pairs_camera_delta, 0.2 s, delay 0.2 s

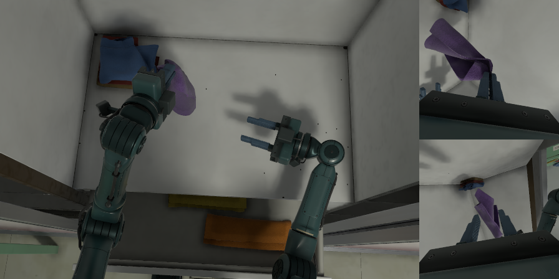R 100 -25 1032, -93 -29 21, -34 90 -27, 42. L -84 -140 839, 30 -65 70, 4 -72 -69, 4. Base. Camera 1916, 1 -27 -96

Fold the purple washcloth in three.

R: position x=+0 y=+0 z=+0 | L: position x=+0 y=+0 z=+0 rotation rx=+0.2 ry=+0.0 rz=+0.0 grip=-2 | base forward=+0 left=+0 turn_left=+0.0
